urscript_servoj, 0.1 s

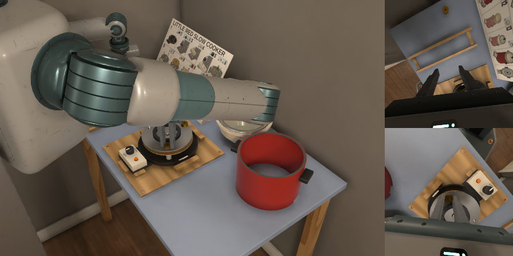R joints 62 19 -98 104 -120 82 73, 472 -19 91, 0 -1 -100, -28 96 -1, 25. L joints 45 40 -56 99 58 -96 101, 583 270 149, 0 0 -100, 81 -58 0, 64. Torso joints 885. Base. Camera -252 -665 961, 62 46 -64, 58 -81 -2
servoj([1.0795, 0.3288, -1.7032, 1.8081, -2.0974, 1.4228, 1.2656]) # right
rq_move(206) # right
servoj([0.7924, 0.7052, -0.9795, 1.7335, 1.0066, -1.6724, 1.7707]) # left
rq_move(128) # left
set_torso([0.885])
set_base([0.000, 0.000, 0.0000])

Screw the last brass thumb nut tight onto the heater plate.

servoj([1.1204, 0.3207, -1.7586, 1.8087, -2.0746, 1.3820, 0.9771]) # right
rq_move(176) # right
servoj([0.7925, 0.7044, -0.9800, 1.7314, 1.0062, -1.6718, 1.7697]) # left
set_base([0.000, 0.000, 0.0001])
